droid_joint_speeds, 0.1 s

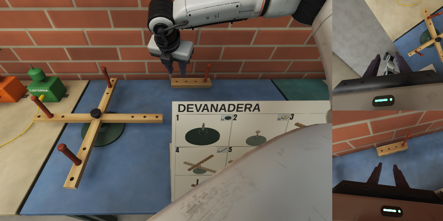R joints 115 44 -117 100 -103 87 -71, 547 -338 171, 29 -42 -86, -82 -57 0, 42. L joints 131 62 -96 101 -64 115 -103, 380 330 345, 0 0 -100, 53 -85 0, 54. Torso joints 376. Base. Head -31 48. Camera 138 -41 503, 57 -34 -74, -52 -86 0

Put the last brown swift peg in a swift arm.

[0.01, 0.48, -0.08, -0.15, -0.16, -0.16, -0.49, 0.67, 0.00, 0.00, 0.00, 0.00, 0.00, 0.00, 0.00, 0.57, 0.000, 0.000, 0.000, 0.00, 0.00, 0.00]
